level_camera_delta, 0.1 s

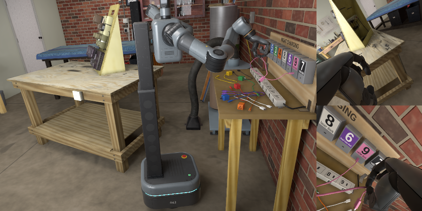R 568 302 1294, 5 99 -12, 95 -8 -29, 0, tips 17 37 108, 24 49 109, 6 45 64, -14 43 56. L 141 377 2034, -6 98 17, 85 14 -51, 14, tips 17 -25 108, 26 -67 109, 6 -44 75, -13 -40 66. Base. Camera 1438, -3 39 92, 100 8 0

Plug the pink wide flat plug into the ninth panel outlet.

R500500500t501509495i499490493m500500500r500500500 L500500500500500500499t500500500i500500500m500499500r500500500 B500500504
